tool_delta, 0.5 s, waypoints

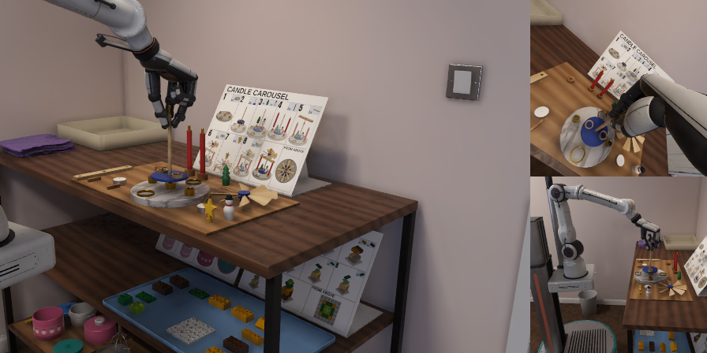R -244 242 1406, 3 100 4, 58 -5 81, 0, tips 21 54 177, 34 72 179, 9 76 178, -14 58 87, -30 57 78. Base. Camera 456, 1 27 96, 100 -3 0

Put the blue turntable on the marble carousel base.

R500499512500500500501t500504499i499498499m500499499r500500500l500500501 B500499500
